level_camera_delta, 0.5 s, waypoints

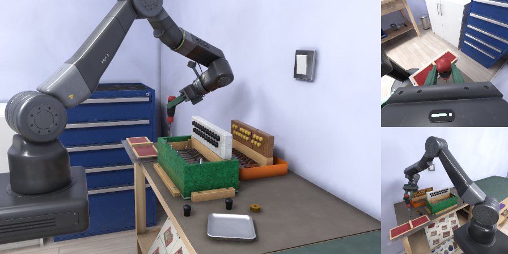R -66 209 1253, -79 55 29, 34 0 94, 32. Base. Camera 387, 0 23 97, 100 -1 0

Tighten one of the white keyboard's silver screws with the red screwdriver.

R500511499494500485490 B500500500
